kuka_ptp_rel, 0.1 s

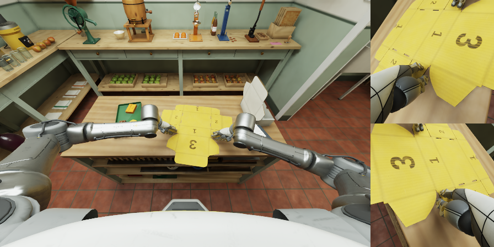R joints 25 53 -53 127 41 -81 39, 461 -227 834, -33 -19 -92, 82 44 -38, 39, tips 30 105 101, 28 152 109, 1 168 108, -19 157 105. L joints 48 47 -74 118 47 -72 45, 506 132 833, -31 23 -92, -74 55 38, 41, tips 30 -105 101, 28 -155 105, 3 -169 106, -19 -157 105. Torso joints 784. Base. Head 0 52. Camera 129 0 1476, 61 0 -79, 0 -100 0

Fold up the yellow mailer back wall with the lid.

R: PTP_REL {A1 -0.52, A2 -0.65, A3 -0.70, A4 1.43, A5 -1.42, A6 -1.19, A7 1.50}
R: GRIP(37.7)
L: PTP_REL {A1 -1.54, A2 1.61, A3 -0.28, A4 2.92, A5 -1.89, A6 -0.52, A7 1.34}
L: GRIP(39.0)
